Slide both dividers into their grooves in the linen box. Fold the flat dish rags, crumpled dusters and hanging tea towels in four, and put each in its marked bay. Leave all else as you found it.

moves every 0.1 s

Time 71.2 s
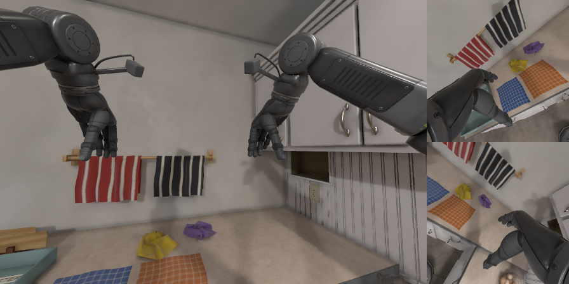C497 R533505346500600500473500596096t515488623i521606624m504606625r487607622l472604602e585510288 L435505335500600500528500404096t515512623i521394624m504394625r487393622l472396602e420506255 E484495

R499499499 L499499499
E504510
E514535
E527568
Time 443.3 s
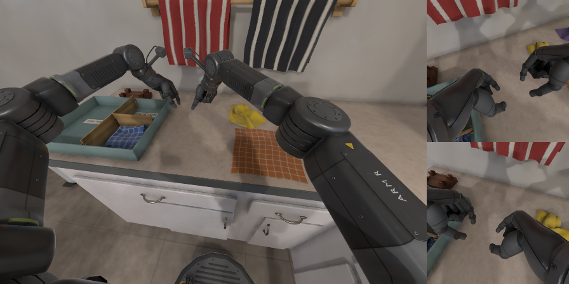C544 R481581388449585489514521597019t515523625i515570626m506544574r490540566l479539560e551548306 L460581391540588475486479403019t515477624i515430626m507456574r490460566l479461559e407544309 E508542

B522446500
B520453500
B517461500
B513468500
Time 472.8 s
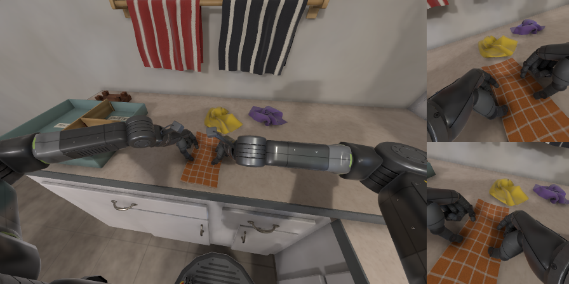C544 R503608340453587511523500597032t515515625i515579626m506543574r490540566l478539560e598568295 L481608345542590490478500402032t516486624i515421626m506457574r490459566l478461560e383561293 E508542

Lt498501500
Ri500501500
hold
Rt500499500 L501502499500501500500i500500501
R500502499
L501502499499500500500
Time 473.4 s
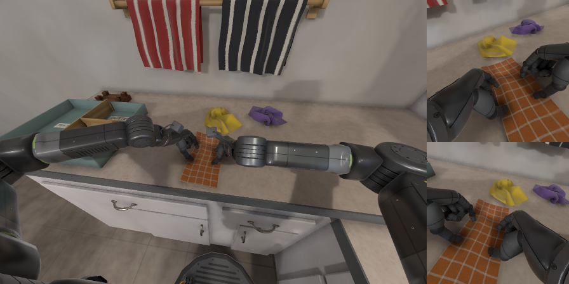C544 R503608340453587511523500597032t515515625i515579626m506543574r490540566l478539560e598568295 L481608345542590490477500403032t515485624i515420625m506457574r490459566l478461560e383561293 E508542

Rt500501500i500498500 Lt499498500i500502500
R500503499t500507499i500492499m500500499l501500499 Lt500495500i501505500
Rt500515498i501485498m501500497r500500497l501500497 L501503499t501487498i501513498m500500497r500500498l501499498
Rt501520496i502481496 Lt501479496i502521496r500500497
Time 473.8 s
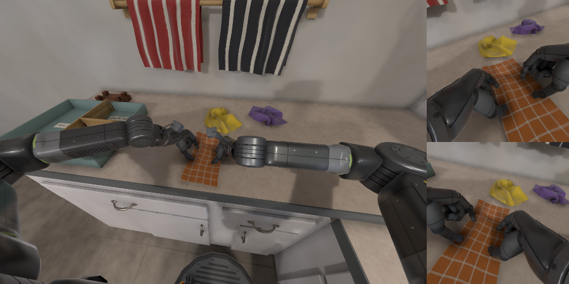C544 R503608340453587511523500597023t516520624i516573625m506543573r490540565l479539559e598568295 L481608345543590489477499403026t516481624i516424625m506457574r490459566l478461559e383561293 E508542

Rt500517497i501485497m500500497r500500497 Lt501479495i502521495m500500497l501499497
Rt499508499i500493499m500500497r500500497l501501497 Lt500487497i501513497m500500497r500500497
Rt499500501i499501501m500500497 Lt499498501i499501501m500500497r500500497l500500498
R500501499m500500497r500500497 L502501499t498507503i498493503m500500497l500500498
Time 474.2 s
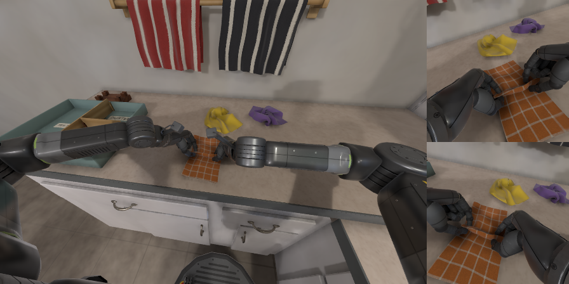C544 R503609340453587511523500597003t517534622i517560623m506543569r490540561l479540555e598568295 L481609345543590489477499403000t517463620i517442622m506457569r490459562l479460556e384561293 E508542

R500502499t499497501i499503501m500500497r500501497l500501498 Lm500500497r500500497l500500498
Rm500501498r500501498 Lt499505502i499496502m500499498r500499498l500499498
Rt499496502i499504502m500501500r500501500l500501500 L501503499
Rm500500502r500500502l500500502 Lm500500501r499499501l500500501
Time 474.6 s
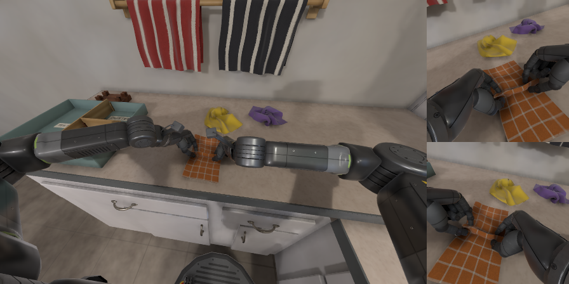C544 R503608340453587511523500597005t517533623i516561624m507544566r490541559l479541554e598568295 L482609345543590489477499403005t517467623i516439624m506456566r490459559l479459554e384561293 E508542

R500503499t498496502i499504502m500500502 Li499497501m500500502
Rt498495501i499505501m500500502r500500502l501499502 Lt498505501i499495501r500500502
Rt498492501i499508501m500499503r500500503l501499503 L501503499t498508502i499492502m500501504r500502503l501501503
Rt498490501i499510501m500498504r500501503l500498503 Lt498511502i499489502m500502504r500502504l501502503
R501503499t498490501i499510501m500499504r500500503l500499503 Lt498511501i499489501m500501504
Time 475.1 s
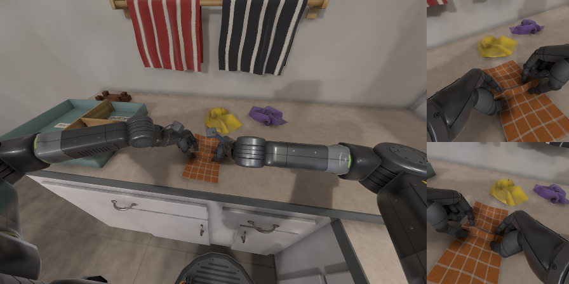C544 R503608340453587512523499597011t517528624i516566624m507542571r490541563l479539558e598568295 L482608345543590489477499403011t517472624i516435625m506458571r490460564l479461558e384561293 E508542

Rt498490501i499509501 Lt498510501i499490501r500500502l500500502
Rt498491501i499508501 L500503500t498509501i499491501m500499502r500500502
Rt498492500i499507501m500501501r500499501 Li499492501r500499502
Rt498498500i499501501m500501502 Lt498501501i499498501l500500501
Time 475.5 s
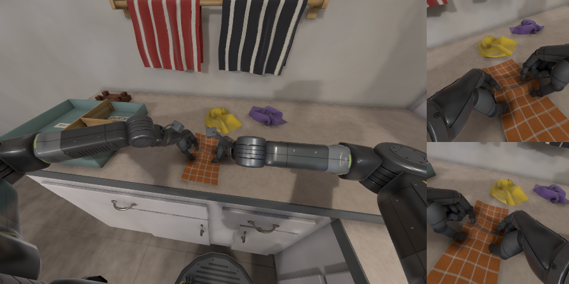C544 R503608340453587511523499597020t516522624i516572625m507543573r490541565l479539559e598568295 L482608345543590489477499403021t516479625i516429625m506457573r490460566l479461559e384561293 E508542

Rt499507499i500496499m500501501 Lt499492499i500504500r500499500
Rt500517497i501488497m500500498r500500498l500501498 Lt500484497i501512498m500500498r500500497l500500498
Rt501524495i502481495m500500497r500500497l501500497 Lt500478494i502519495m500500497l501500497
Rt500520495i502483496m500500497l501501497 Lt500482495i502518495m500500497r500500497
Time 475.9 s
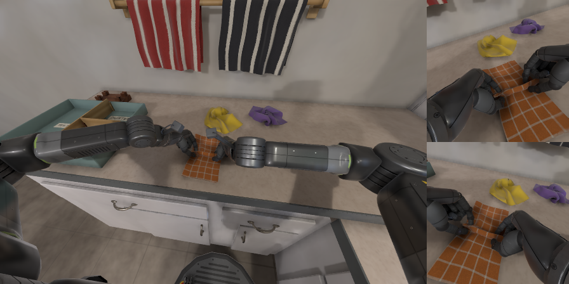C544 R503609340453587511523500597000t517538621i517558622m507543572r490540563l479539557e598568295 L482609345543590489477499403000t517462621i517442623m506457571r490460564l479461557e384561293 E508542

Rt500513496i501489497m500500497r500500497l501501498 Lt500488496i501512496m500500497r500500497l501499497
Rt499506498i500495499m500500497r500500497l501501498 Lt499497500i500503500m500500497r500500497
R500501499t499503499i500498500m500500497l500500498 L501501498t499500501i499500501m500500497r500500497l501499498
R500502499t499500501i500501501m500500497r500500497l500500498 L501502498t499503502i499498501m500500497r500500497l500500498
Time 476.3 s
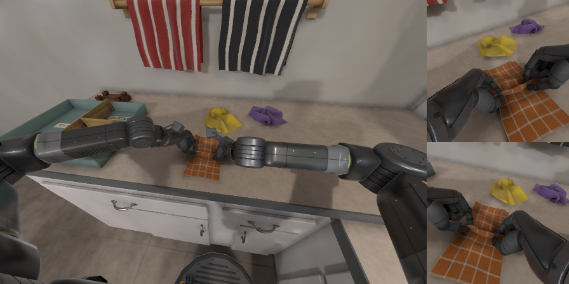C544 R503609340453587511523500597000t517540621i517556622m507543568r490540560l479540554e598569295 L482609345543590489477499403000t516460621i516443623m507457568r490460560l479460555e384561293 E508542

Rt499499501i500502501m500500497l500500498 Lm500500497l500500498
R500503499t498497502i499504502m500500497r500501498l500501498 L501503499i499498501m500499498r500499498l500499498
Rt498496502m500501499l500501499 Lt499504502i500497502m500499500r500498500l500499500
Ri499504502r499501500l500501501 Lt499505502m500499501r500499501l500500501
Rt498495502i499505502m500500502r499500502l500500502 Lt498506502i499496502m500500502r500500502
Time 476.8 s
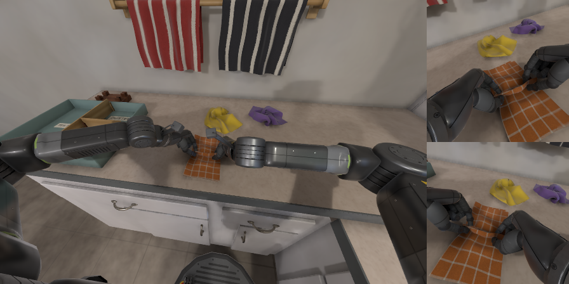C544 R502609340453587512523499597000t517539623i516557623m507544565r490541558l479541553e598569295 L482609345543590489477499403000t517461623i517443624m507456566r490459559l479459553e384561293 E508542

R501503500t498492502i499506502r500500504l500499503 Lt499508501i499494501m500499504r500502503l501502503
Rt498490502i498507502m499499507r500498504 Lt498509501i498493501m500499504r500503504l501502504
Rt498490501r500499506l501498504 Lt498508501m499499504
R500504499t498491501i499507501 Lt498508502i499493502r500500502
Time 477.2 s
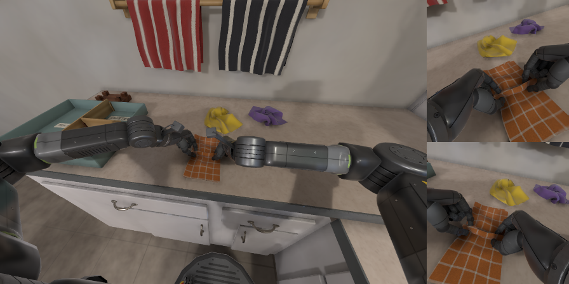C544 R502608340453587512523499597003t517534624i516560624m506543571r490540563l479540556e598569295 L482608345543590489477499403004t517467623i516441624m507455570r491462563l479462557e384561293 E508542

Rt498492501i499507501m500500502 Lt498507502i499492502m500500502r500499501l500500502
R501504499t497493501i498507501m500501502l500500502 Lt497507502i499492502r500499501
Rt498498501i499503501 L500504499t497502501i499497501m500501503r500499502l500499502
Rt499503500i500499500 L500504499t498494499i500505499m500501501l500499500
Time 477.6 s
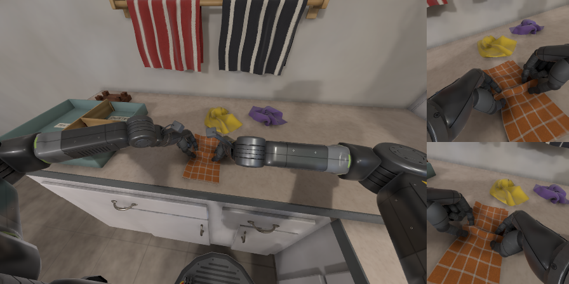C544 R502608340452587512523499597008t516530624i515563625m506544574r490540566l479539559e598569295 L482608345543590489477499403008t517469624i516437625m506455573r491461565l479461559e384561293 E508542

R501504499t500512497i502490497m500500498r500501498l500501498 Lt500485496i502513496m500501498r500499498l500499498
Rt501520493i503483494m500500497r500500497l501500497 L500503500t500481493i503519493
Rt500519493i502483494m500500497l501501497 Lt500483494m500500497l501500497
Ri501489496m500500497r500500497l501501497 L501502500i502512495m500500497r500500497
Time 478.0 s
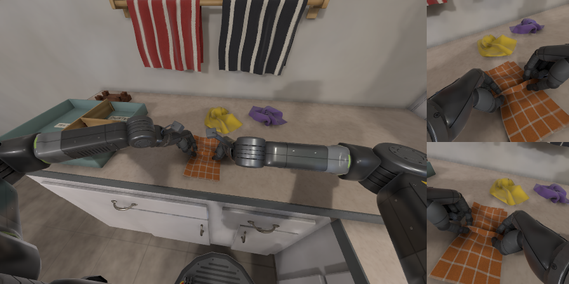C544 R503609340453587511523500597000t518539622i517555622m506544571r490540564l479539557e598569295 L482609345543590489477499403000t518461622i517446623m506456571r491460563l479460557e384561293 E508542

Rm500500497r500500497 Lt499486495m500500497l501500498
Rt500514495i502489496m500500497l500500498 Li502513495m500500497r499500497l500500498
Ri502488496m500500497r500500497l500500498 L501503499m500500497r499500497l500500498
R500503500t500515494m500500497l500500498 Lm500500497l500500498
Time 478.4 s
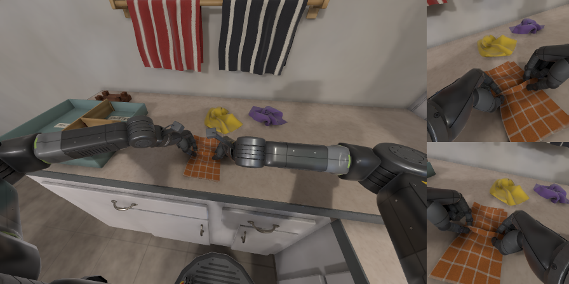C544 R503609340453587511523500597000t517539622i517554623m506544568r490540560l479540554e598569295 L482609345543590489477499403000t517461623i517445623m507456567r490460559l479460554e384561293 E508542

Ri502487495m500500497r500501497l500501498 Li502513495m500500497r500499497l500499498
Rt500515495i502488495m500500497l500501498 Lt499488496i502512496m500500497l500499498
Rm500500497r500501498 Lt499486495i502513495
Rt500516494i502487495m500501498r500501498l500501499 Lt500485494i503514494m500499498r500499499l500499499
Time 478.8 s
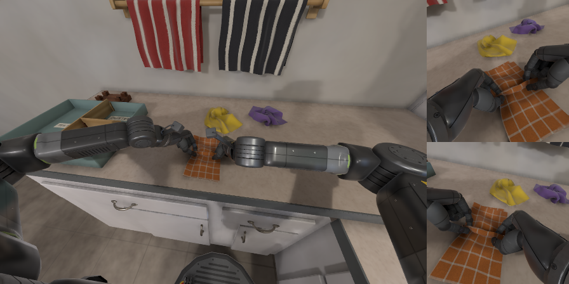C544 R502609340453587511523500597000t517539623i517554623m506544564r490541557l478541552e598569295 L482609345543590489477499403000t517461623i516446624m507456564r490459557l479459552e384561293 E508542

R501503499t500516494m500501498 Lt500484494i503515494l500499499
Rr500501499 Lr500499499
Rt500517494i502486494r499502499 Lr500499499
Lt499483493r499498499
Ri503485494 Li501516493
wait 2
Rt500518493 L500503500
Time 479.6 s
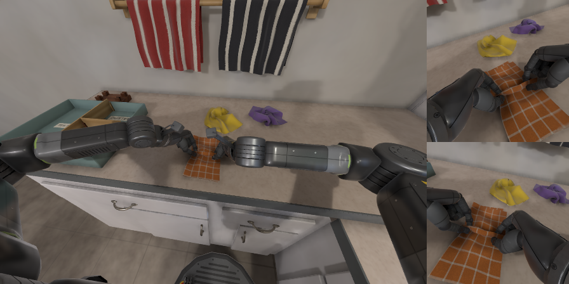C544 R503608340453587511523500597000t518539623i518555624m506545562r489543556l478542551e598569295 L482609345543590489477499403000t517461623i516446624m507455562r489457556l478458551e384561293 E508542

hold
Ri501484493
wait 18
R500499500 L500498499
R501493500 L500492499
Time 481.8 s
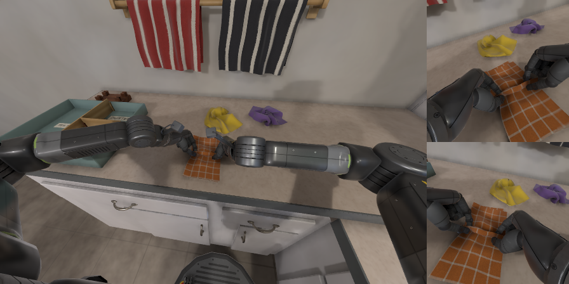C544 R502608340453587511523500597000t517539623i516555624m506545562r489543556l478542551e598569295 L481608345542590489477499403000t517461623i517446624m507455562r489457556l478458551e384561293 E508542

R501485500 L500484500
R501477499t500515494i502487495 L500477500500501500500t499489496i501510496
R501473498t499508497i501493498 L499473499t499494499i501505499
R501470498t499506498i501495499 L500470498
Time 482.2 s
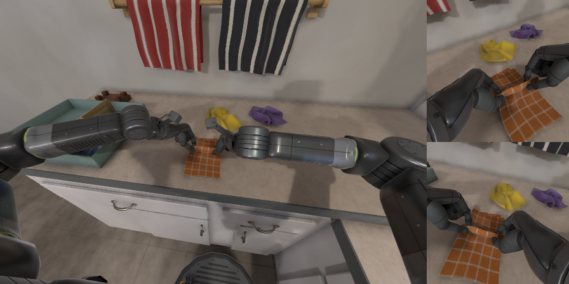C544 R503600340453588511523500597000t517539623i516555624m506545562r489543556l478542551e598565295 L481600345542590489477499403000t517461623i516445624m507455562r489457556l478458551e383559292 E508542

R501470499e499481502 L500469498t499494498
R501470500t499507498i501494498e501480501 L501470498500499500500t499493498i501507498
R501470500500499500500 L501470498
R501469499500498500500 L501469497500498500500
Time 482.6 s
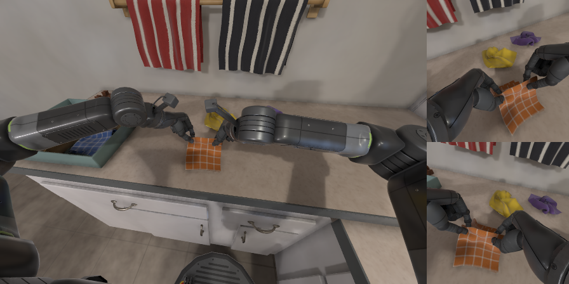C544 R503588340453588511522500598000t516539624i516555624m506545562r489543556l478542551e598558296 L481588344543590489478499402000t516461624i516445625m507455562r489457556l478458551e383555292 E508542

R501470498500497500500 L501469497501497501500t500492497
R501470499500496500500i501493498 L501471496501497501500i501508497
R501472500500496500500 L501472496501497500500e502487501
R501474500500496500500e501491499 L501474496500496500500e502486500
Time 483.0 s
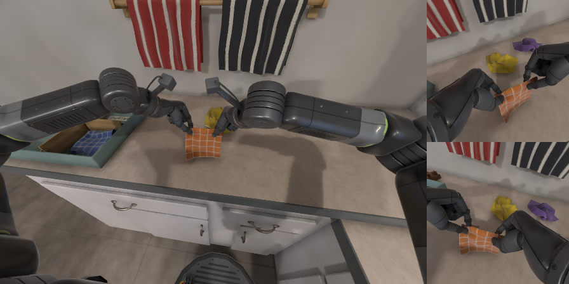C544 R503578340453588508517500599000t516539624i516555625m506545562r489543556l478542551e598552296 L481578344543590492482499402000t516461624i516445625m507455562r489457556l478458551e384551293 E508542

R501478499500497500500t499508498e502487498 L501478496
R501484498499498500500 L501484496500498500500
R501490499500499500500 L501490498
R500496498500499500500i501492497 L501495498500499500500
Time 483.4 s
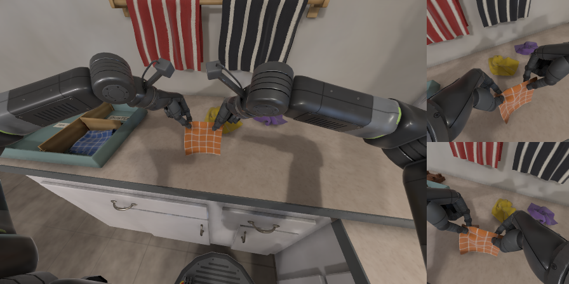C544 R503572340453588506515501599000t516540624i516555625m506545562r489543556l478542551e598548295 L481572343543590493485500401000t516461624i516445625m507455562r489457556l478458551e385547293 E508542

Rt500509497
hold
hold
hold
